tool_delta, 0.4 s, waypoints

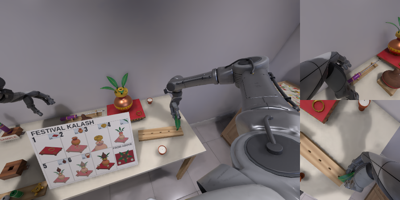R 180 596 484, 21 55 -81, -13 83 53, 19, tips 16 33 134, 25 68 136, 6 68 135, -12 70 131. L -589 471 455, 38 92 -5, 7 -8 -99, 79, tips 11 -3 134, 25 -98 136, 6 -99 135, -12 -99 131. Base. Head -26 42. Camera 1397, 0 67 74, 100 0 0

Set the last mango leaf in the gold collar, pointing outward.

R501500503502500500490t500506499i499494499m500495500r500494500 L500500500500500500499t500500500i500500500m500500500r500500500 B500500500 E501500
